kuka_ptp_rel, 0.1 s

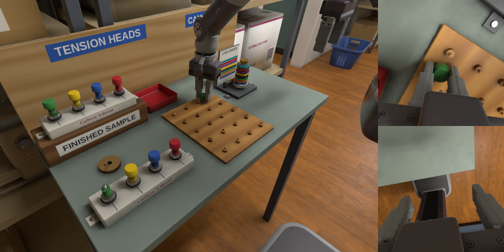R joints -6 8 16 129 0 26 6, 332 -160 211, 0 0 -100, 0 -100 0, 94. L joints -8 60 30 45 0 46 -62, 572 121 35, 0 0 -100, -94 -34 0, 25. Torso joints 832. Base. Camera 87 637 454, 58 -53 -62, -67 -74 1

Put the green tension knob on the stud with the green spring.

L: PTP_REL {A1 0.75, A2 -2.88, A3 0.79, A4 1.98, A5 0.03, A6 0.03, A7 6.82}
L: GRIP(18.2)
